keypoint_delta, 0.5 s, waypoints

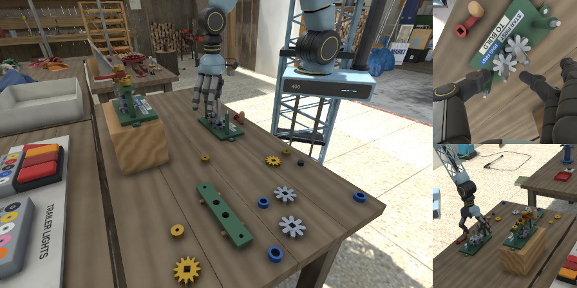R -18 310 867, -1 100 0, -41 0 -91, 50, tips 0 -37 175, 30 101 174, 0 36 178, -30 100 174. Base. Camera 436, -1 52 85, 100 2 0

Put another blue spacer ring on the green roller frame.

R522445417498499508504500491t500497500i500522484m500503500r500524483 B500500500
